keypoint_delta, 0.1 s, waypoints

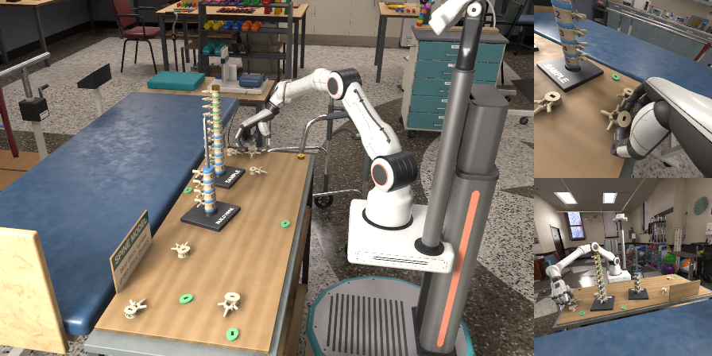R -61 884 1863, -2 94 -35, -100 -1 4, 24, tips 23 34 155, 24 96 157, 9 62 105, -14 57 94, -30 56 85. Base. Camera 903, 0 48 88, 100 0 0

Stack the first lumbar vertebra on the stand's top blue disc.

R500500500485500501516500500t500505499i501496498m500499495r500500496l501500497 B500500500
